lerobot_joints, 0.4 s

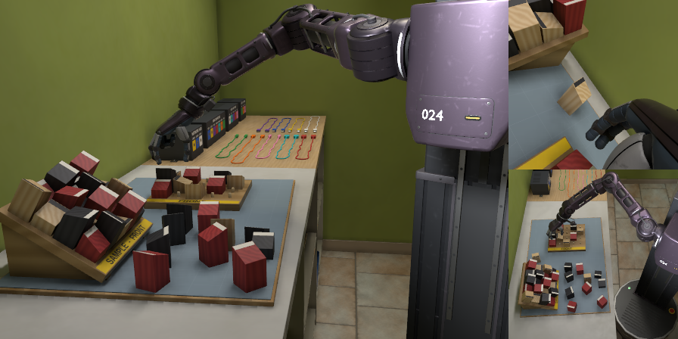R joints 68 125 -102 91 111 -24 -10, 178 -641 127, 1 2 -100, 82 -57 0, 51, tips 13 7 105, 20 71 105, 6 71 105, -8 33 55, -18 33 50. Torso joints 667. Base. Camera 877 276 393, -71 -66 -25, -67 74 -2
{"j1.pos": 68.1, "j2.pos": 124.6, "j3.pos": -101.6, "j4.pos": 91.0, "j5.pos": 111.5, "j6.pos": -23.9, "j7.pos": -9.6, "grip.pos": 64, "thumb_x.pos": 13.1, "thumb_y.pos": 7.2, "thumb_z.pos": 104.6, "index_x.pos": 20.4, "index_y.pos": 70.9, "index_z.pos": 105.2, "middle_x.pos": 5.7, "middle_y.pos": 71.2, "middle_z.pos": 105.4, "ring_x.pos": -8.4, "ring_y.pos": 33.4, "ring_z.pos": 54.6, "little_x.pos": -18.1, "little_y.pos": 32.6, "little_z.pos": 49.9, "t1.pos": 666.7, "forward.pos": 0.0, "left.pos": 0.0, "turn_left.pos": 0.0}

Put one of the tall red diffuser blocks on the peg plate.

{"j1.pos": 82.2, "j2.pos": 126.6, "j3.pos": -102.8, "j4.pos": 103.7, "j5.pos": 116.5, "j6.pos": -40.0, "j7.pos": -42.6, "grip.pos": 63, "thumb_x.pos": 13.0, "thumb_y.pos": 7.3, "thumb_z.pos": 104.6, "index_x.pos": 20.3, "index_y.pos": 70.7, "index_z.pos": 105.2, "middle_x.pos": 5.7, "middle_y.pos": 71.2, "middle_z.pos": 105.4, "ring_x.pos": -8.4, "ring_y.pos": 33.5, "ring_z.pos": 54.3, "little_x.pos": -17.8, "little_y.pos": 32.6, "little_z.pos": 50.0, "t1.pos": 666.7, "forward.pos": 0.0, "left.pos": 0.0, "turn_left.pos": 0.0}
